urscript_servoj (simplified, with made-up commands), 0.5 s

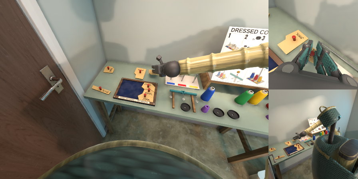R joints 117 39 53 123 33 45 94, 776 -45 883, 75 31 -58, 38 -92 0, 14. Torso joints 513. Camera 128 11 1360, 66 10 -74, 15 -99 0
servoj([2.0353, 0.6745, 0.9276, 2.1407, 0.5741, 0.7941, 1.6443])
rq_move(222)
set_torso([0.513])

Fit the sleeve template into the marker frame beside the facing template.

servoj([2.0662, 0.5375, 1.0190, 2.2424, 0.6585, 1.0279, 1.7922])
rq_move(238)
